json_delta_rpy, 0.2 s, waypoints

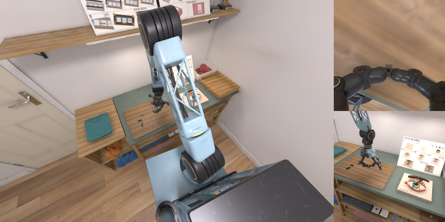R 611 16 78, 0 0 -100, 58 -82 0, 5, tips 0 -16 158, 30 101 174, 0 12 160, -30 101 173. Camera 9 177 904, 55 -21 -81, -36 -93 0

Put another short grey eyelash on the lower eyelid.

{"arm": {"position": {"x": 6.9, "y": -172.0, "z": -0.1}, "rotation": {"roll": 0.1, "pitch": 0.2, "yaw": 2.0}, "grip": 0.00, "thumb": {"thumb_x": 0.0, "thumb_y": 4.6, "thumb_z": -2.3}, "index": {"index_x": 0.0, "index_y": -5.0, "index_z": 2.4}, "middle": {"middle_x": 0.0, "middle_y": -7.5, "middle_z": -3.8}, "ring": {"ring_x": 0.0, "ring_y": -5.5, "ring_z": 2.5}}}
